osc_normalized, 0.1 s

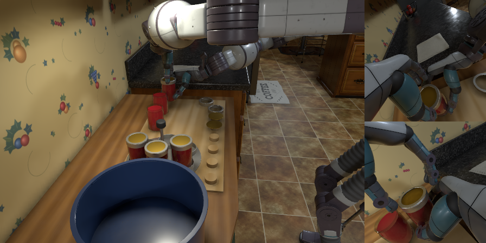R 818 94 67, 34 73 -60, 90 -43 -1, 58, tips 20 19 153, 29 97 154, 5 97 154. L 824 94 150, -1 1 -100, -40 92 1, 78, tips 22 -9 153, 34 -107 155, 9 -107 154. Base. Camera 312 1083 551, 36 -79 -50, -92 -40 -4

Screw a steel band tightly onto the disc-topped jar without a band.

[0.000, 0.000, 0.000, 0.000, 0.000, 0.000, 0.28, 0.000, 0.000, 0.000, 0.000, 0.000, 0.000, 0.000, 0.000, 0.000, 0.003, 0.002, -0.002, 0.005, -0.001, 0.154, -0.31, 0.000, 0.000, 0.000, 0.000, 0.000, 0.000, 0.000, 0.000, 0.000, 0.000, 0.000, 0.000]
